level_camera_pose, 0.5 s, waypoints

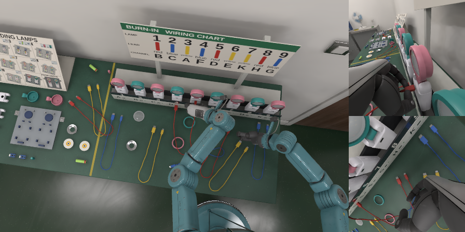R 277 1204 218, -95 24 19, 25 97 5, 11, tips 18 28 106, 17 66 108, 6 43 74. L 103 1224 361, 3 86 52, 100 -2 -3, 0, tips 16 -35 105, 19 -57 108, 7 -45 63. Base. Camera 1357, 1 97 24, 100 -1 0
R569801305405524519525597505011t500500500i500500500m500500500 L526806340503586552600498497000t500500500i500500500m500500500 B500500500

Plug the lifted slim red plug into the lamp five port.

Rt500499501 L526806342503586552600498497000t505481489i504520485
